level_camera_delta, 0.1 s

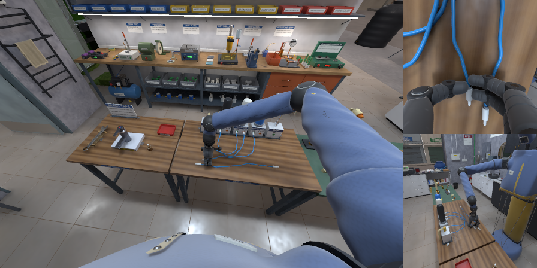R 43 855 521, 0 100 0, -5 0 -100, 1, tips 0 -14 157, 15 6 159, -15 13 159. Base. Camera 858, 0 74 68, 100 0 0

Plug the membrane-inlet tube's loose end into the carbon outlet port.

R501497501500500500499t500521486i500482489m500482490 B500500500
